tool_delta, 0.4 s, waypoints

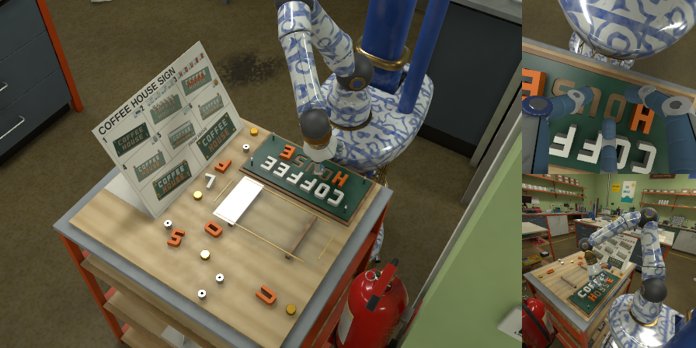R 187 1129 951, 20 91 36, 71 12 -69, 42, tips 0 -29 146, 25 14 147, -25 14 147. Base. Camera 1209, 1 79 62, 100 -1 0

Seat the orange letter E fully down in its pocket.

R490448499501501568501t500500500i500500500m500500500 B500500500
